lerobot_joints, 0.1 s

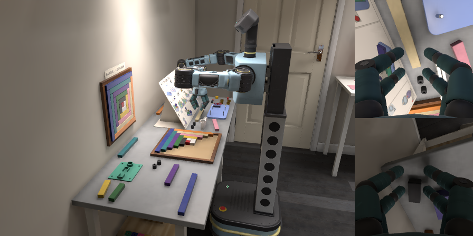R joints 85 57 -95 71 85 -73 -147, 573 -413 25, 14 -4 -99, -94 30 -15, 28, tips 19 -22 131, 19 22 131, -19 23 131, -19 -23 131. L joints 94 21 -96 120 91 -83 81, 323 3 79, 0 0 -100, -96 29 0, 28, tips 18 22 131, 19 -22 131, -19 -22 131, -19 22 131. Torso joints 628. Base. Camera 6 1586 675, 26 -89 -38, -96 -27 -1
{"right_j1.pos": 84.6, "right_j2.pos": 56.9, "right_j3.pos": -94.9, "right_j4.pos": 71.3, "right_j5.pos": 85.5, "right_j6.pos": -72.8, "right_j7.pos": -146.7, "right_grip.pos": 25, "right_thumb_x.pos": 18.6, "right_thumb_y.pos": -22.1, "right_thumb_z.pos": 131.0, "right_index_x.pos": 18.6, "right_index_y.pos": 22.1, "right_index_z.pos": 130.8, "right_middle_x.pos": -18.6, "right_middle_y.pos": 22.8, "right_middle_z.pos": 130.8, "right_ring_x.pos": -18.6, "right_ring_y.pos": -22.6, "right_ring_z.pos": 130.9, "left_j1.pos": 94.3, "left_j2.pos": 21.1, "left_j3.pos": -96.5, "left_j4.pos": 119.6, "left_j5.pos": 91.1, "left_j6.pos": -83.4, "left_j7.pos": 81.3, "left_grip.pos": 25, "left_thumb_x.pos": 18.4, "left_thumb_y.pos": 22.2, "left_thumb_z.pos": 131.0, "left_index_x.pos": 18.6, "left_index_y.pos": -22.3, "left_index_z.pos": 131.1, "left_middle_x.pos": -18.6, "left_middle_y.pos": -22.1, "left_middle_z.pos": 131.0, "left_ring_x.pos": -18.6, "left_ring_y.pos": 22.0, "left_ring_z.pos": 130.9, "t1.pos": 628.0, "forward.pos": 0.0, "left.pos": 0.0, "turn_left.pos": 0.0}

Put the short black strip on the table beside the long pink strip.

{"right_j1.pos": 86.0, "right_j2.pos": 56.4, "right_j3.pos": -98.3, "right_j4.pos": 70.8, "right_j5.pos": 86.9, "right_j6.pos": -71.0, "right_j7.pos": -146.7, "right_grip.pos": 25, "right_thumb_x.pos": 18.6, "right_thumb_y.pos": -22.2, "right_thumb_z.pos": 130.9, "right_index_x.pos": 18.6, "right_index_y.pos": 22.3, "right_index_z.pos": 130.6, "right_middle_x.pos": -18.6, "right_middle_y.pos": 23.2, "right_middle_z.pos": 130.9, "right_ring_x.pos": -18.6, "right_ring_y.pos": -22.3, "right_ring_z.pos": 130.8, "left_j1.pos": 94.5, "left_j2.pos": 21.1, "left_j3.pos": -96.2, "left_j4.pos": 119.6, "left_j5.pos": 91.4, "left_j6.pos": -83.6, "left_j7.pos": 81.3, "left_grip.pos": 26, "left_thumb_x.pos": 18.4, "left_thumb_y.pos": 22.4, "left_thumb_z.pos": 131.1, "left_index_x.pos": 18.6, "left_index_y.pos": -22.1, "left_index_z.pos": 131.2, "left_middle_x.pos": -18.6, "left_middle_y.pos": -21.4, "left_middle_z.pos": 131.3, "left_ring_x.pos": -18.6, "left_ring_y.pos": 22.5, "left_ring_z.pos": 131.3, "t1.pos": 625.9, "forward.pos": 0.0, "left.pos": 0.0, "turn_left.pos": 0.0}
